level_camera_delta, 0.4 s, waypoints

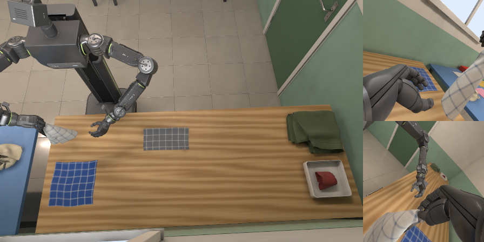R -709 1088 431, 8 100 1, 99 -8 13, 0, tips 13 38 103, 18 47 105, 3 47 104, -11 43 102, -23 45 92. L -514 1243 462, -91 42 4, 4 0 100, 27, tips 13 -19 104, 18 -58 105, 3 -59 105, -10 -59 102, -24 -61 92. Base. Camera 2217, 0 92 38, 100 0 0

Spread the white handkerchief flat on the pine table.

R521502491500496500500t502512494i499492496m500497499l500500500 L507510506499499492501t500500500i500500500m500499500r500500500l500499500 B500500500
